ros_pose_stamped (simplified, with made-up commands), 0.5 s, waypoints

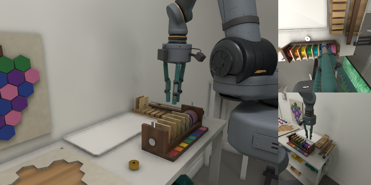R 390 -12 119, 3 0 -100, 65 -76 2, 24. Base. Camera 53 609 308, 61 -76 -23, -78 -63 0
pose: {position: {x: 0.3904, y: -0.0123, z: 0.1188}, orientation: {x: 0.937, y: 0.348, z: 0.013, w: 0.006}}
gripper: {position: 0.0241}
base: {forward: 0.0000, left: 0.0000, turn_left: 0.000}

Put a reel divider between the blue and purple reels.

pose: {position: {x: 0.5210, y: -0.0681, z: 0.1188}, orientation: {x: 0.995, y: -0.081, z: 0.055, w: -0.009}}
base: {forward: 0.0000, left: -0.0008, turn_left: 0.000}
